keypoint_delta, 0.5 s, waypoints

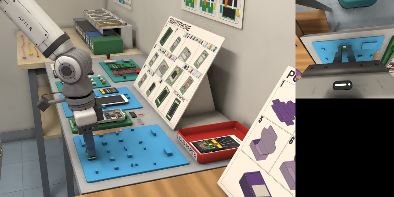R -146 464 833, 11 99 3, -31 0 95, 17. Base. Camera 492, 0 37 93, 100 0 0

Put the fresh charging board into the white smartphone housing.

R500501500498499504501499496 B500500500
